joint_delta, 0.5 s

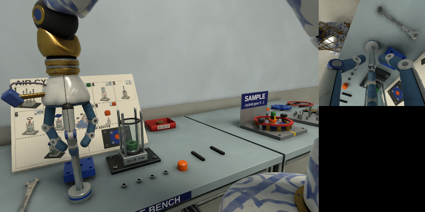R joints -47 29 -9 94 5 58 42, 431 315 976, 0 0 -100, 100 -10 0, 31, tips 0 -23 146, 21 12 147, -20 12 146. Torso joints 528. Base. Camera 25 334 1126, 85 -49 -20, -51 -86 -4

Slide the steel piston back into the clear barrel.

R500499500500500500500487t500508501i493496500m506496501 B500500500
